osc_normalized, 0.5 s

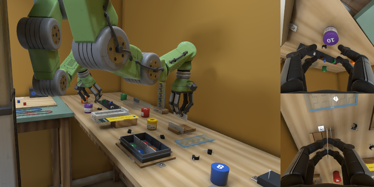R 553 25 88, 0 1 -100, -100 9 0, 0, tips 19 -5 146, 18 7 146, -18 7 146, -18 -5 146. L 292 471 79, 35 29 -89, -63 78 0, 55, tips 18 36 147, 18 -35 146, -18 -35 146, -18 35 146. Base. Camera -37 -668 333, 48 86 -19, 88 -48 4

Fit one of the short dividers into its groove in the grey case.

[-0.357, -0.114, 0.009, -0.001, 0.004, -0.559, 1.00, 0.000, 0.000, 0.000, 0.000, 0.000, 0.000, 0.000, 0.000, 0.000, 0.000, 0.000, 0.000, 0.000, 0.000, 0.000, 0.000, 0.000, 0.000, 0.12, 0.000, 0.000, 0.000, 0.000, 0.000, 0.000, 0.000, 0.000, 0.000, 0.000, 0.000, 0.000, 0.000, 0.000, 0.000]
